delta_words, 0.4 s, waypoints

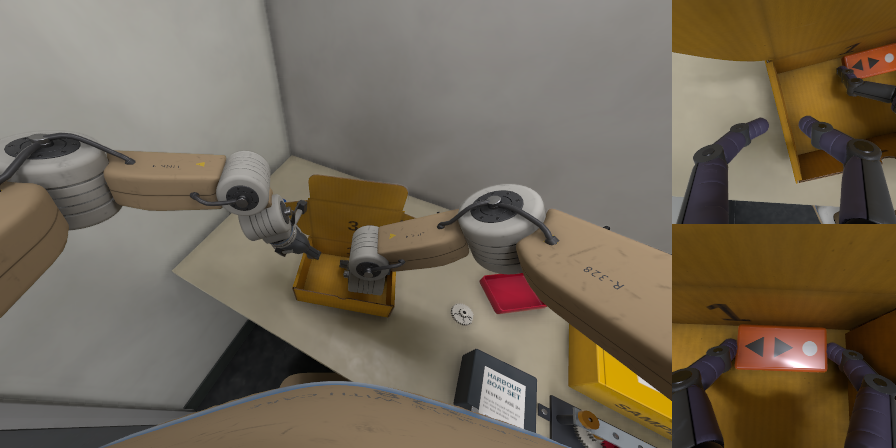R 85 642 349, 10 83 55, 98 0 -19, 84, tips 0 -53 146, 0 48 147. L -87 539 333, 12 95 30, 92 0 -38, 29, tips 0 23 146, 0 -23 146. Base. Head 0 52. Camera 661, 0 79 62, 100 0 0

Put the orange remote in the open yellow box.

R right 0 open 15t500492500i500510500 L right 0 open 1t500500500i500500500 B500500500
